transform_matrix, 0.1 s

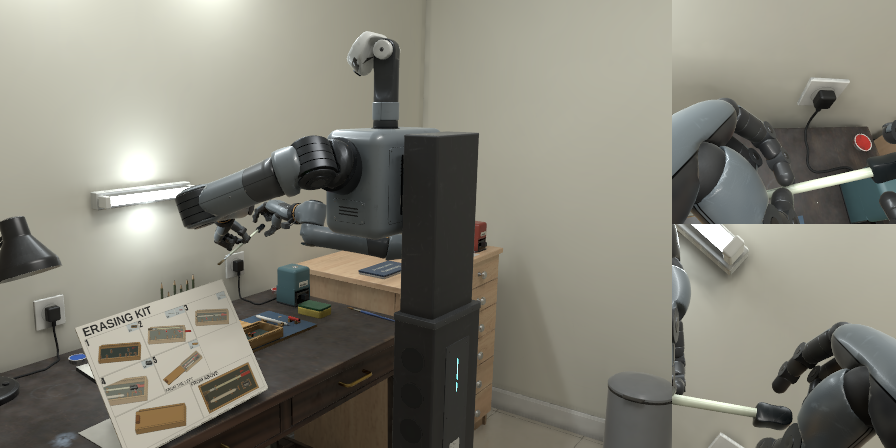R 618 -125 297, 71 -4 -70, 70 1 71, 25, tips 17 18 123, 26 75 125, 6 44 75, -13 40 67. L 622 -46 250, -20 -72 -66, -92 -9 38, 0, tips 17 -35 108, 24 -52 110, 6 -45 63, -14 -43 56. Base. Camera -901 1301 696, 64 -75 -19, -76 -65 0
right matrix: 0.021 0.704 0.710 0.618 0.999 0.013 -0.042 -0.125 -0.039 0.710 -0.703 0.297; gripper: 0.025; thumb: 0.017 0.018 0.123; index: 0.026 0.075 0.125; middle: 0.006 0.044 0.075; ring: -0.013 0.040 0.067
left matrix: 0.336 -0.921 -0.198 0.622 -0.683 -0.093 -0.724 -0.046 0.649 0.378 -0.660 0.250; gripper: 0.000; thumb: 0.017 -0.035 0.108; index: 0.024 -0.052 0.110; middle: 0.006 -0.045 0.063; ring: -0.014 -0.043 0.056
base: 0.000 0.000 0.000

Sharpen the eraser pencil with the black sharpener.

right matrix: 0.020 0.711 0.703 0.618 0.999 0.012 -0.041 -0.125 -0.037 0.703 -0.710 0.297; gripper: 0.026; thumb: 0.017 0.018 0.124; middle: 0.006 0.044 0.074; ring: -0.013 0.040 0.066
left matrix: 0.336 -0.921 -0.198 0.622 -0.683 -0.093 -0.725 -0.046 0.649 0.378 -0.660 0.250; thumb: 0.019 -0.040 0.106; index: 0.023 -0.045 0.106
